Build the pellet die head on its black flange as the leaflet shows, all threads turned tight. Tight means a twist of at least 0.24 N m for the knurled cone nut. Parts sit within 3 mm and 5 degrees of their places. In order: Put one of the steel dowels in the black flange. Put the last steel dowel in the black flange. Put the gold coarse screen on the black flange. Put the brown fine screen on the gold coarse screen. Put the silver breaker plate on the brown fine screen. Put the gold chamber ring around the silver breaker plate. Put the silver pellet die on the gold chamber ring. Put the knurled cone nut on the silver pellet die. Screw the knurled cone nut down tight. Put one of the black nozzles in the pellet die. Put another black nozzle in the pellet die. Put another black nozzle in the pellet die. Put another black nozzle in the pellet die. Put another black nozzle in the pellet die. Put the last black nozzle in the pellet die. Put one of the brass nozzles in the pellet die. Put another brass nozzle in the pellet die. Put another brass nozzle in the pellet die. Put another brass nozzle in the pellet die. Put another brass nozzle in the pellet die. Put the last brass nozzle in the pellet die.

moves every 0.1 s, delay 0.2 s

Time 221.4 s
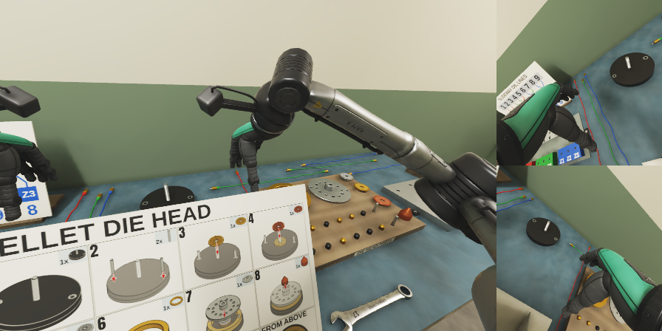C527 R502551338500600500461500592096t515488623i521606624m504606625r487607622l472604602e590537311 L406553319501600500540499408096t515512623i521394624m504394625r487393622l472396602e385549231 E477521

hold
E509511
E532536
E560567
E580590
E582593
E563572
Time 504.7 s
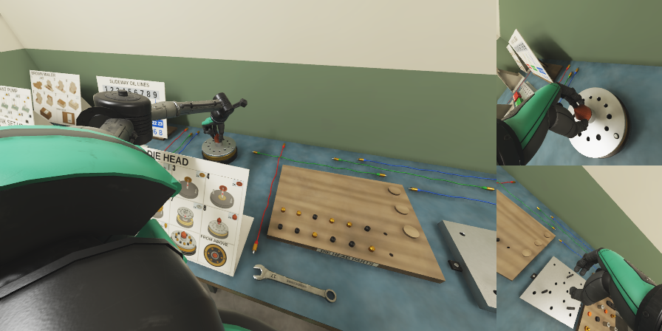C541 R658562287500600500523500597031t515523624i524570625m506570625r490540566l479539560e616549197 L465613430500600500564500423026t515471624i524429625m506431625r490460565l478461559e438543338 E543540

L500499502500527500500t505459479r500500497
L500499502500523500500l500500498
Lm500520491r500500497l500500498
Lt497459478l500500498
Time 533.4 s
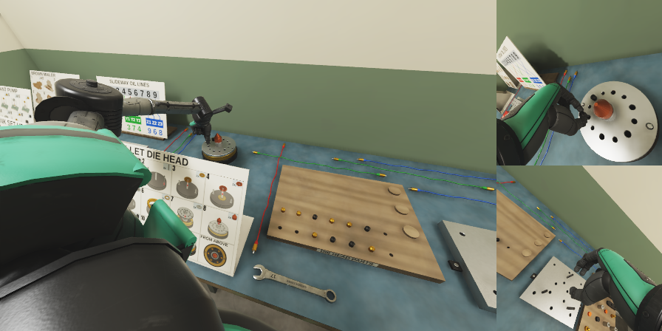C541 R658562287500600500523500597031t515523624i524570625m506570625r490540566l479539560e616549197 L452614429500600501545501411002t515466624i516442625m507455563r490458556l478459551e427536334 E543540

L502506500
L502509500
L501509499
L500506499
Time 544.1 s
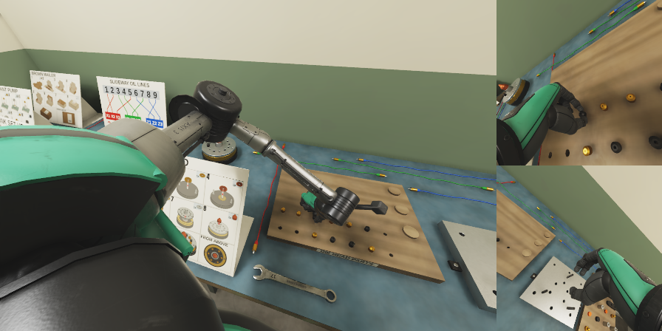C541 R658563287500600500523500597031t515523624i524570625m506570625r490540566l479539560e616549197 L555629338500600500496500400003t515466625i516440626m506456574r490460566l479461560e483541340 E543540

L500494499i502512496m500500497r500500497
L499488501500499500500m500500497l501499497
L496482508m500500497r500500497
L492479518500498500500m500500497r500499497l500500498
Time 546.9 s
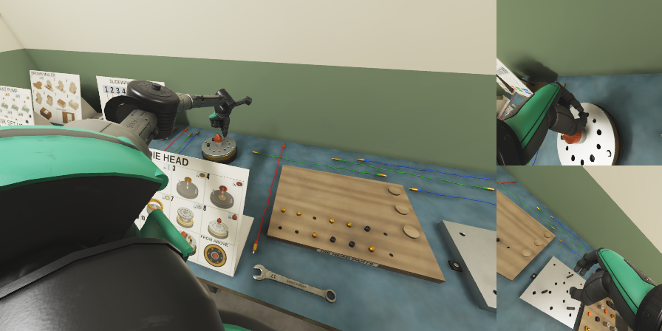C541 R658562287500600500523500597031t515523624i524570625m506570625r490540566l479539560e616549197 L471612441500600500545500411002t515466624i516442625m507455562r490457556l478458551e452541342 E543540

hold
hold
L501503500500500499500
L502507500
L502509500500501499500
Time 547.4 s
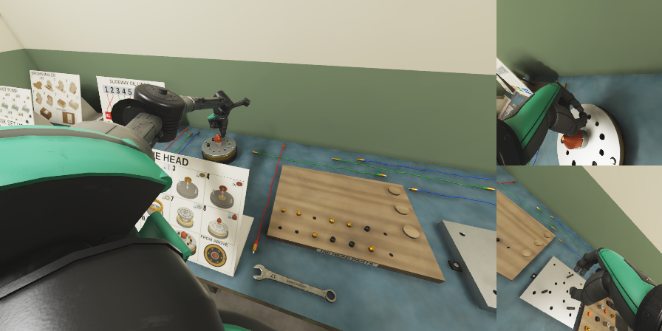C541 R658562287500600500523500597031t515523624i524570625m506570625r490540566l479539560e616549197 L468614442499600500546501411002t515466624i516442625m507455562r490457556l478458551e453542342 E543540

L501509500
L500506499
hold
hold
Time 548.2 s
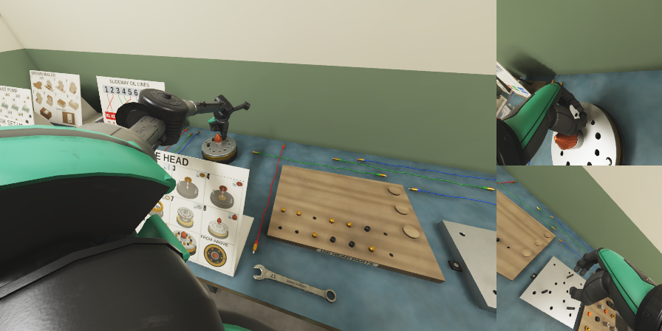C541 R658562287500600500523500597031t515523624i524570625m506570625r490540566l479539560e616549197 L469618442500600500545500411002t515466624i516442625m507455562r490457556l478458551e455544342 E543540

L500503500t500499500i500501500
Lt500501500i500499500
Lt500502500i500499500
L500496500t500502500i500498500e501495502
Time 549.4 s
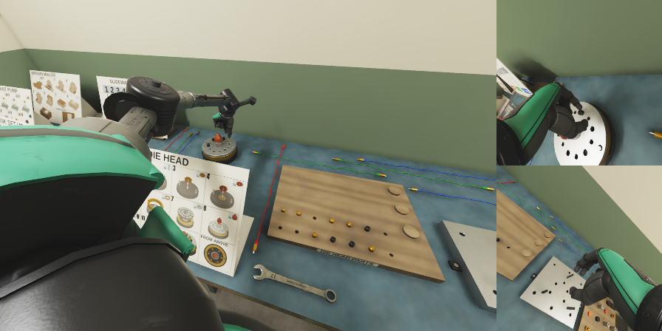C541 R658562287500600500523500597031t515523624i524570625m506570625r490540566l479539560e616549197 L477611438500600500545500411012t515473624i515434626m507456570r490459562l478460556e451538342 E543540

L554496458m500500502r500500502e507491501
L552498456500502499500m500500502l500500501e508492501
L550498454500502500500m500500502r500501501
L548499452499502500500
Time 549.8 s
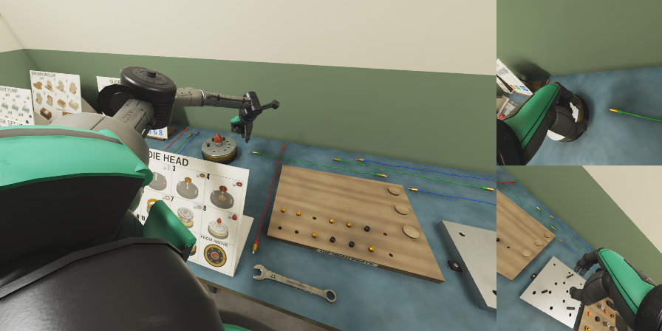C541 R658563287500600500523500597031t515523624i524570625m506570625r490540566l479539560e616549197 L499609423500600500543500410012t515473624i515433626m506456572r490459565l478460558e452534342 E543540

L547500451499502500500l501501501
L544502449499502500500e519497501
L543502447499502500500e521496500
L541501446499502500500e525496500
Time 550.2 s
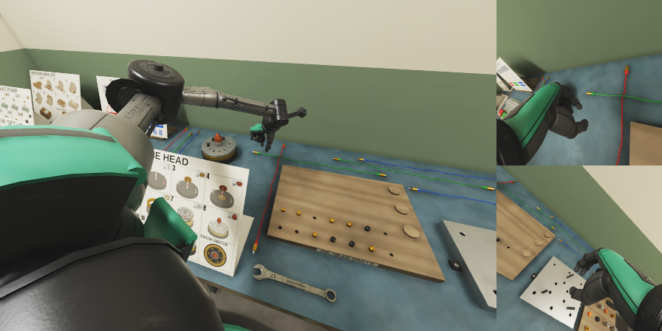C541 R658562287500600500523500597031t515523624i524570625m506570625r490540566l479539560e616548197 L516608407500600501541501409012t515473624i515433626m506456574r490460566l478460559e457532343 E543540

L539502445500502500500e526498499
L536505444500502500500e527500498
L535503442499502499500e529501497
L533505441499502499500e530503496
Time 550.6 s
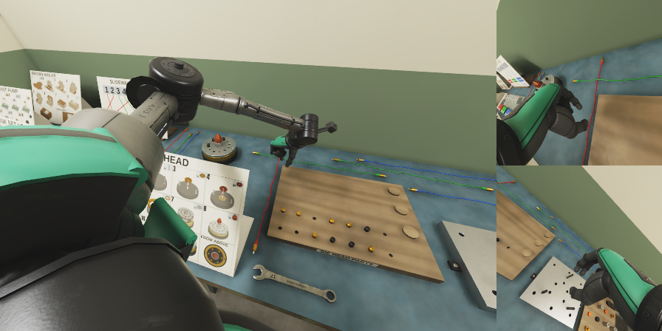C541 R658563287500600500523500597031t515523624i524570625m506570625r490540566l479539560e616549197 L536610382500600501538501407012t515473624i515433626m506456574r490460566l479461560e467531343 E543540

L530507440499502500500e533507494
L528506439500502500500e533506492
L526507438500502500500e536505489
L522512438499502500500e537509487
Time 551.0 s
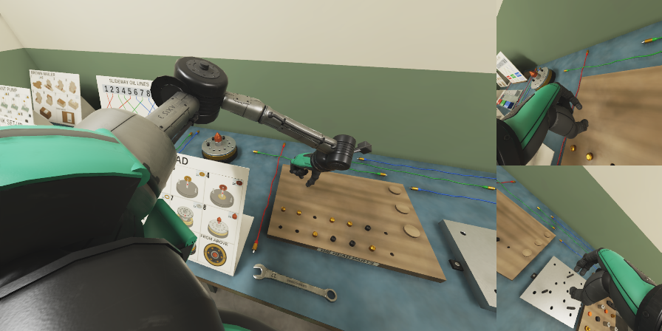C541 R658562287500600500523500597031t515523624i524570625m506570625r490540566l479539560e616548197 L548611361501600501535500406012t515473624i515433626m506456574r490460566l479461560e479531341 E543540

L519513440499502500500e536512485
L515514446e531513485
L510516455500501500500e525513486
L506516469500501500500
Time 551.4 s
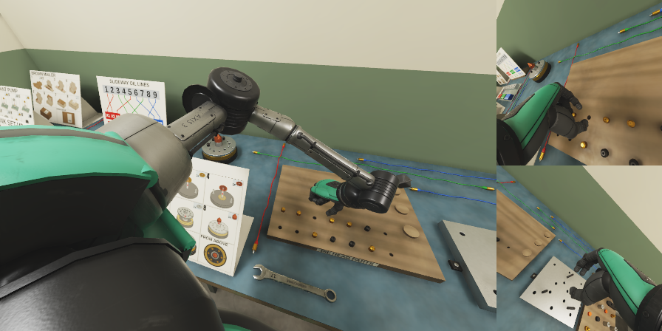C541 R658562287500600500523500597031t515523624i524570625m506570625r490540566l479539560e616548198 L558615337500600501533501406012t515473624i515433626m506456574r490460566l479461560e494535336 E543540

L503515482
L501511492
L500505497
hold
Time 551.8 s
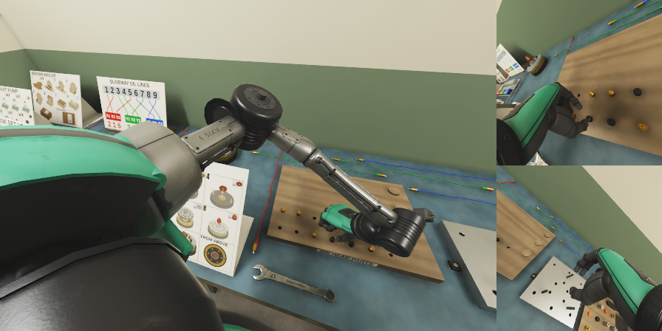C541 R658563287500600500523500597031t515523624i524570625m506570625r490540566l479539560e615549198 L562622320500600501531501405012t515473624i515433626m506456574r490460566l479461560e502541331 E543540

hold
hold
L500507500t500496500i500506500
L501514499499501500500
L501514499t500496500i501507500
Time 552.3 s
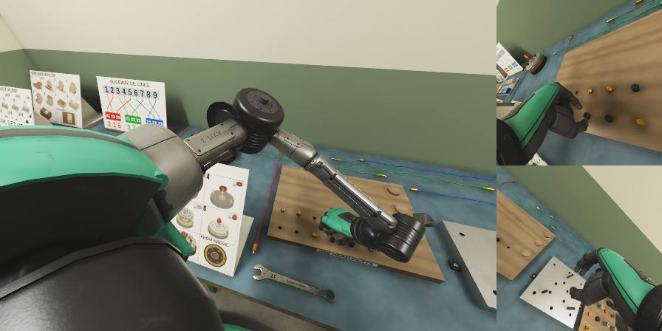C541 R658563287500600500523500597031t515523624i524570625m506570625r490540566l479539560e616549197 L562624319500600501531501405012t515473624i515433626m506456574r490460566l479461560e503541331 E543540

L501507500t500496500i501507499
Li501507499
L499501499t500496500i500501499
Lt500499500i500504499
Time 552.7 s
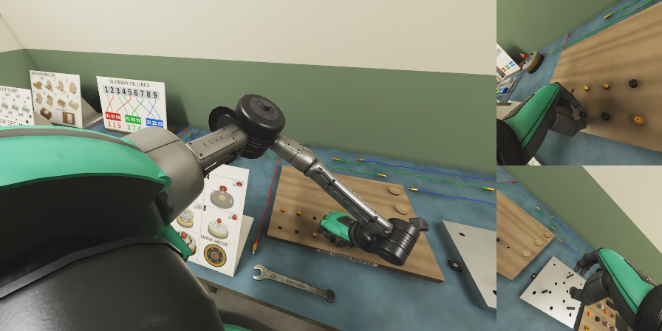C541 R658563287500600500523500597031t515523624i524570625m506570625r490540566l479539560e616549197 L563628319500600500531500405005t515468624i516440626m506456574r490460566l479461560e503544330 E543540

Lt500495498i501508497m500500499r500500499l500500499
Lt501491497i502513496m500500497r500500497l500500497
Lt501490497i502513496l501500497
L500499499m500500497r500500497
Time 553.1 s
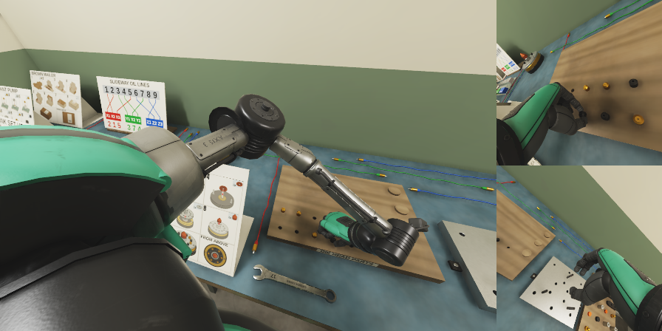C541 R658563287500600500523500597031t515523624i524570625m506570625r490540566l479539560e616549197 L563629319500600500531500405003t515467624i516441626m506456574r490460566l479461559e503544330 E543540

L500495499m500500497r500500497l501499497
L500489501m500500497
L496483507500499500500m500500497r500500497l500500498
L490479516t501490497m500500497r499500497l500500498e485484511
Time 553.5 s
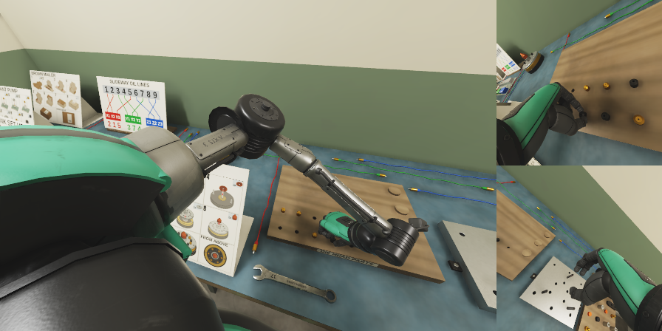C541 R658563287500600500523500597031t515523624i524570625m506570625r490540566l479539560e616549197 L563628319500600500531500405002t515466624i516442626m507456570r491460562l480461556e503544330 E543540

L481481531500497500500e475482516
L473485543500496500500m500500497r500499498l500499498e464485519
L466488550500496500500e457487519
L463489552500496500500m500500497r500499499l500499499e456487516
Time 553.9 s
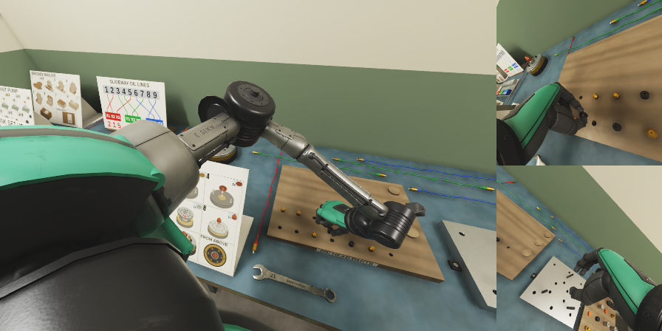C541 R658562287500600500523500597031t515523624i524570625m506570625r490540566l479539560e615549198 L559621325500600500532500405002t515466624i516443626m507456567r490460559l479460553e497538335 E543540

L461491551500496501500e455489513
L460492550500496501500m500499498r499499499l500499499e453492510
L459492549501496500500e452494507
L458493549501495500500e455494503
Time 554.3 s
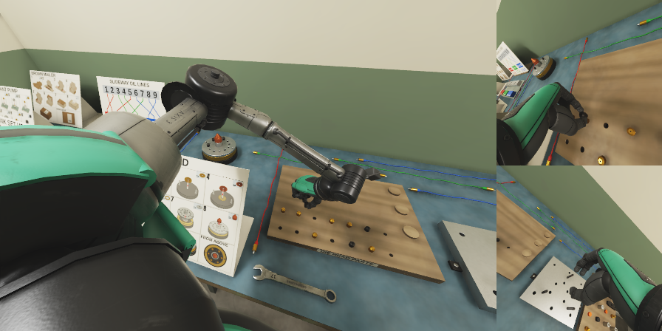C541 R658563287500600500523500597031t515523624i524570625m506570625r490540566l479539560e616549197 L546617343500600500537500407002t515466624i516443626m507456564r490459557l479459552e479533341 E543540

Re500501500 L457495548500495500500r500498499e456496500
L457492549500495500500e459495498
L454498545500496501500e459502496
L455493546501496500500e461500494
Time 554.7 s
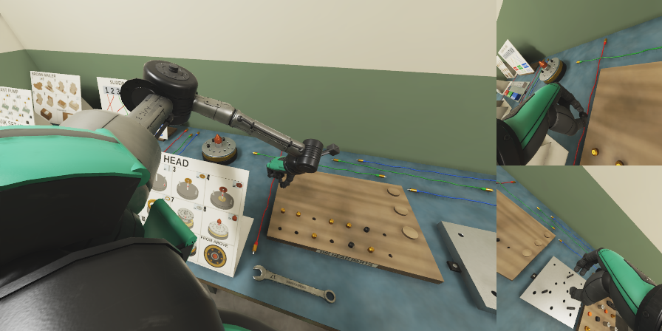C541 R658563287500600500523499597031t515523624i524570625m506570625r490540566l479539560e616549197 L527614366501600500543500410003t515466624i516443626m507455563r490458556l478458551e460531343 E543540

L453496545501496500500e464502492
L452497543500496500500e469505492
L451497542500495500500e469508490
L450497542501495500500e474508491
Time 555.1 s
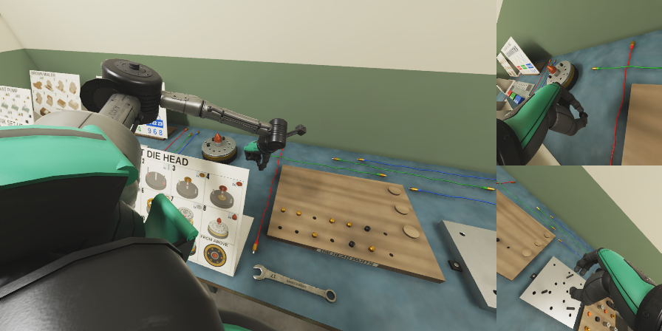C541 R658562287500600500523500597031t515523624i524570625m506570625r490540566l479539560e616549197 L508612384500600500548500413003t515466624i516443626m507455562r490457556l478458551e444531340 E543540

L449498541501495501500e478506491
L449499539501496500500e481502492
L449501537500496500500
L451502534500496500500
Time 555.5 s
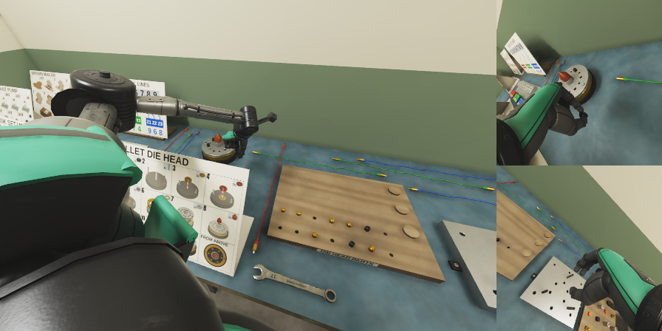C541 R658563287500600500523500597031t515523624i524570625m506570625r490540566l479539560e616549197 L488611401500600500554500416003t515466624i516443626m507455562r490457556l478458551e433534337 E543540

L457503528501497500500
L465504522501497500500
L476506514
L486506508
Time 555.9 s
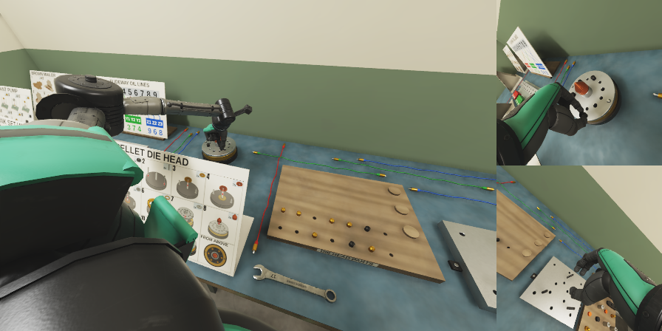C541 R658562287500600500523500597031t515523624i524570625m506570625r490540566l479539560e616549197 L468612415501600499558499419003t515466624i516443626m507455562r490457556l478458551e428535334 E543540

L493505503
hold
hold
hold
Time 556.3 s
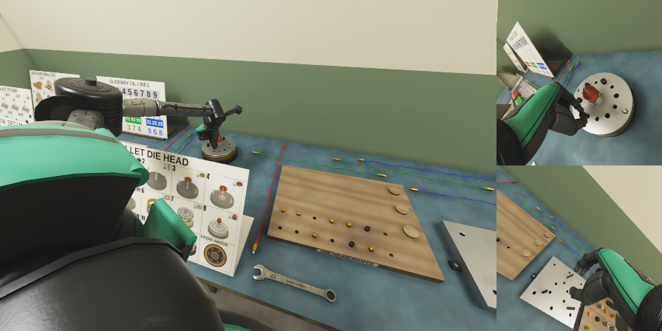C541 R658562287500600500523500597031t515523624i524570625m506570625r490540566l479539560e616549197 L460614419501600500560499420003t515466624i516443626m507455562r490457556l478458551e428536334 E543540

hold
L501502501500499501500
L500506501
L500509501500499501500
L499509500
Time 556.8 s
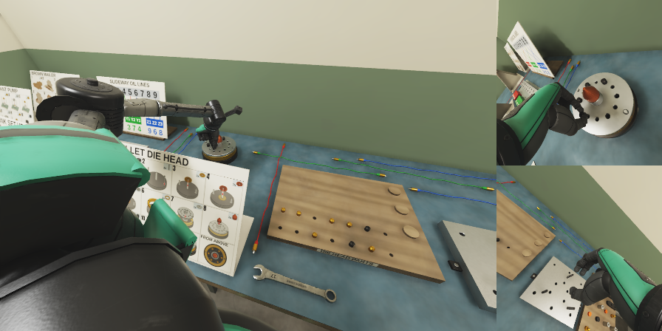C541 R658562287500600500523500597031t515523624i524570625m506570625r490540566l479539560e616549197 L461615419500600500560500420003t515466624i516443626m507455562r490457556l478458551e428536334 E543540

L500505500
L500502500
hold
hold
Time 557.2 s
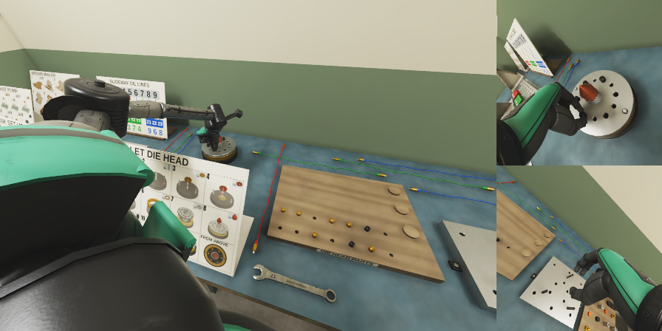C541 R658562287500600500523500597031t515523624i524570625m506570625r490540566l479539560e616549197 L460618419499600500561500421003t515466624i516443626m507455562r490457556l478458551e430537335 E543540

hold
hold
hold
hold
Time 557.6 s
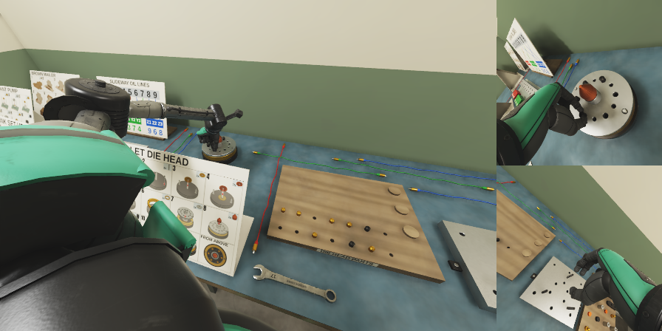C541 R658562287500600500523500597031t515523624i524570625m506570625r490540566l479539560e616549197 L460618420499600500561500421003t515466624i516443626m507455562r490457556l478458551e430537335 E543540

hold
hold
hold
hold
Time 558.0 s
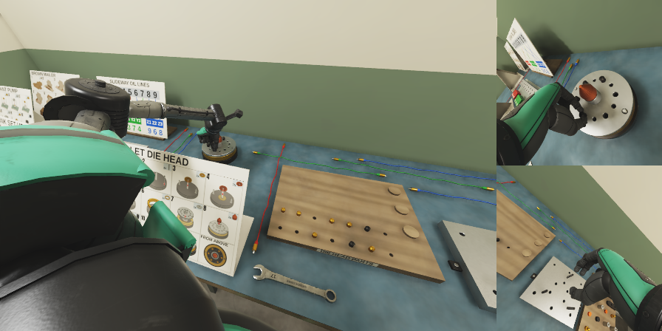C541 R658562287500600500523500597031t515523624i524570625m506570625r490540566l479539560e616549197 L460618420499600500561500421003t515466624i516443626m507455562r490457556l478458551e430537335 E543540

hold
hold
hold
hold
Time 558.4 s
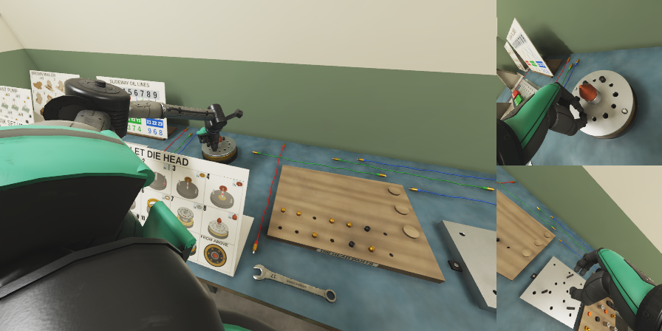C541 R658562287500600500523500597031t515523624i524570625m506570625r490540566l479539560e616549197 L460618420499600500561500421003t515466624i516443626m507455562r490457556l478458551e430537335 E543540

hold
hold
hold
hold
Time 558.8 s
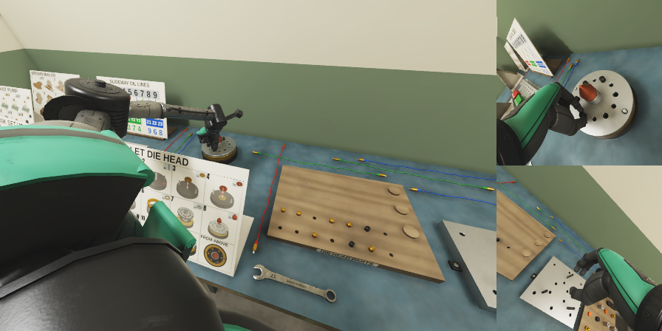C541 R658562287500600500523500597031t515523624i524570625m506570625r490540566l479539560e616549197 L460618420499600500561500421003t515466624i516443626m507455562r490457556l478458551e430537335 E543540

hold
hold
hold
hold
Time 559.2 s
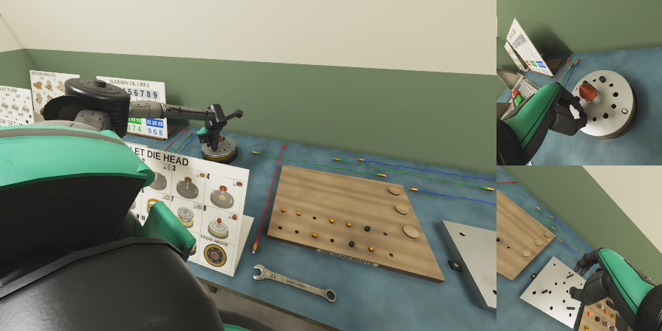C541 R658562287500600500523500597031t515523624i524570625m506570625r490540566l479539560e616549197 L460618420499600500561500421003t515466624i516443626m507455562r490457556l478458551e430537335 E543540

hold
hold
hold
L500502499t501491497i501508497
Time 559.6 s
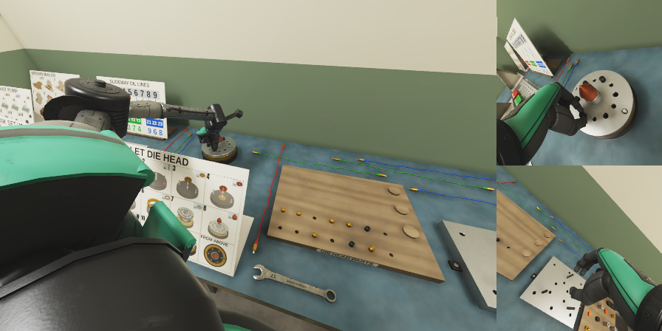C541 R658562287500600500523500597031t515523624i524570625m506570625r490540566l479539560e616549197 L460618420499600500561500421003t515466624i516443626m507455562r490457556l478458551e430537335 E543540

L500503499t500497499i500503499
Lt500501500i500499500
L500499500i500499500
L500493500t500502500i500499500
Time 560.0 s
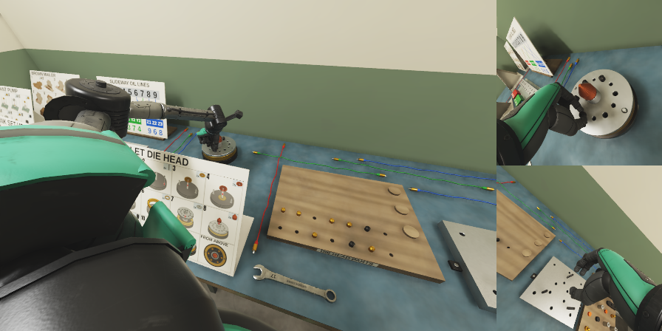C541 R658562287500600500523500597031t515523624i524570625m506570625r490540566l479539560e616549197 L460619419499600500561500421003t515467624i516442626m507455562r490457556l478458551e430537335 E543540

L501487500t500502500i500498500
L504481498t500505500i499494500m500500501r500501501l500500501
L511478494500501500500i499494500m500501505r500502503l500501504
L524479486m500501504r500503504l500501503
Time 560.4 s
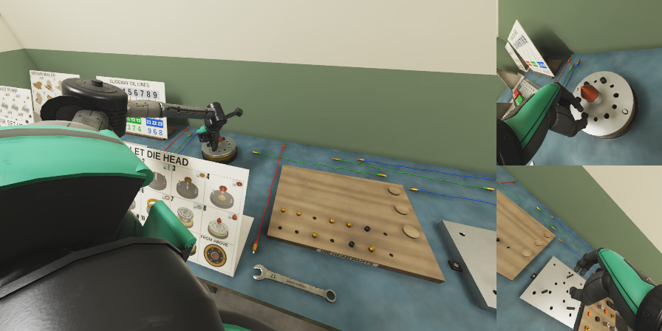C541 R658562287500600500523500597031t515523624i524570625m506570625r490540566l479539560e616549197 L461616419499600500561500421007t515469624i516439626m507455562r490457556l478458551e429536335 E543540

L537484478500501500500m500501507r500501506l501502505e503492502
L548489471500502500500m499500504r500501504l500501503
L553493466500503500500m499499504l500500503
L555497463500503500500m500500502r500500502l500500502
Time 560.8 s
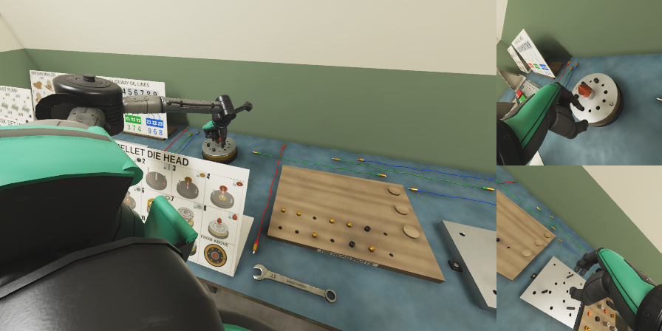C541 R658562287500600500523500597031t515523624i524570625m506570625r490540566l479539560e616549197 L469609414500600500560500420013t515473624i515434626m507456567r490460560l478460555e429534334 E543540

L554499462500503500500m500500502r500500502
L553501460499503500500m500500502r500500502e528495511
L552502459499504500500m500500502r500500502l501500501e530494510
L552502459499504500500m500500502e531496509
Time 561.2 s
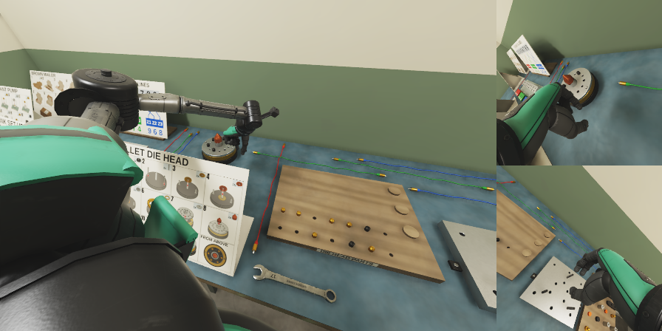C541 R658563287500600500523500597031t515523624i524570625m506570625r490540566l479539560e616549197 L491607400499600501557501418013t515473624i515434626m506456571r490460564l478460558e435533338 E543540

L551504458500504499500e533499508
L550505456500505500500e538500507
L549504456499506500500e538499505
L548505455499506500500l500501501e542500503
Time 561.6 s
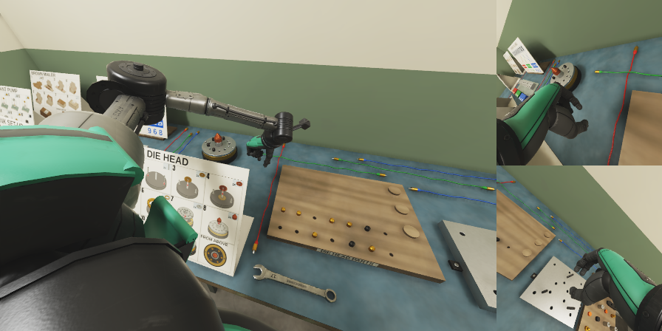C541 R658562287500600500523500597031t515523624i524570625m506570625r490540566l479539560e616549197 L513608383499600501552501415013t515473624i515434626m506456574r490460566l479460559e448531341 E543540

L547507454499506499500
L547507454500507499500
L546508453500507500500e546506495
L544508452500508500500e547506492
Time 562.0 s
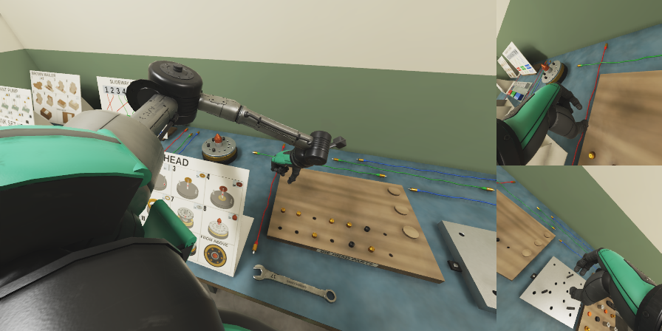C541 R658563287500600500523500597031t515523624i524570625m506570625r490540566l479539560e616549197 L533611365499600501545501411013t515473624i515434626m506456574r490460566l479461560e465532343 E543540

L543509452499508499500e545507489
L543510451499509499500e544509486
L542510450500510500500e543510483
L539512450500510500500e542512480
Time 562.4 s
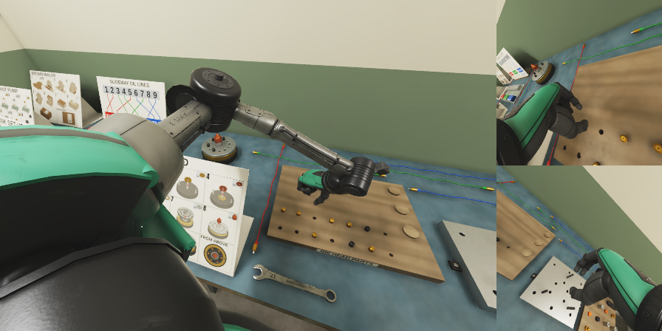C541 R658563287500600500523500597031t515523624i524570625m506570625r490540566l479539560e615549197 L551614346499600501535501406013t515473624i515434626m506456574r490460566l479461560e484535340 E543540

L536512453500510499500e539511478
L530512459500509499500
L523512467499507499500
L515510477499505499500
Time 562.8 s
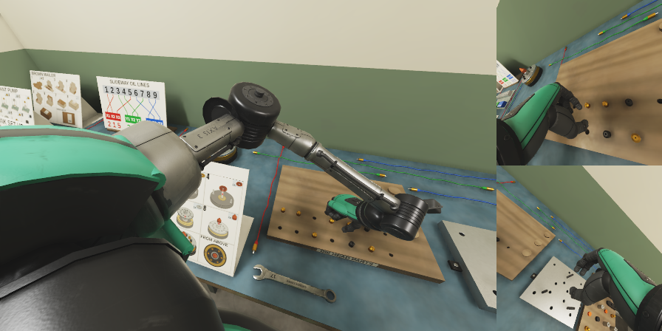C541 R658563287500600500523500597031t515523624i524570625m506570625r490540566l479539560e615549197 L569620324499600501520501402013t515473624i515434626m506456574r490460566l479461560e501539332 E543540

L508509486500503500500
L503506494500502500500
hold
hold
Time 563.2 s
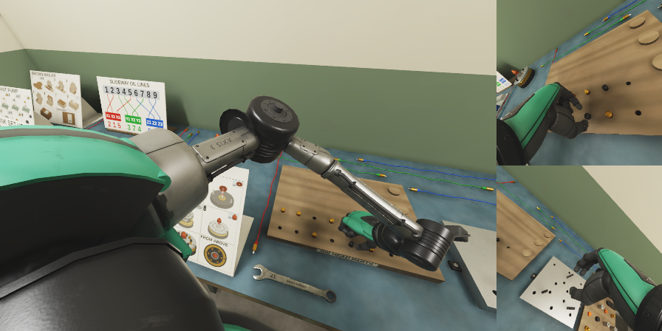C541 R658563287500600500523500597031t515523624i524570625m506570625r490540566l479539560e616549197 L575624315499600501514501401013t515473624i515434626m506456574r490460566l479461560e509543326 E543540

hold
L500507500t501495500i501507499
L500514500
L499513500
L499506500t500496500i500504500
